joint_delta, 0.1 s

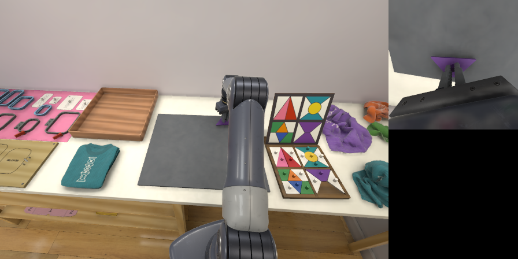R joints 21 63 48 0 68 -30, 635 -222 37, 0 -1 -100, -16 99 -1, 10. Torso joints 464. Base. Camera 19 130 690, 66 -19 -73, -28 -96 0

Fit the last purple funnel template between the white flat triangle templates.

R508466530500504495490 B500500500
